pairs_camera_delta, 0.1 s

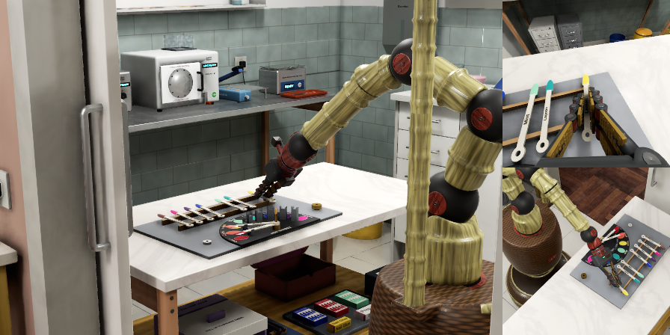R 33 74 2251, -38 47 80, 86 -13 49, 10. Camera 648, -1 -97 -24

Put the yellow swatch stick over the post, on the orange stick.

position x=+0 y=-10 z=-4 rotation rx=+0.0 ry=-0.5 rz=-0.2 grip=-4
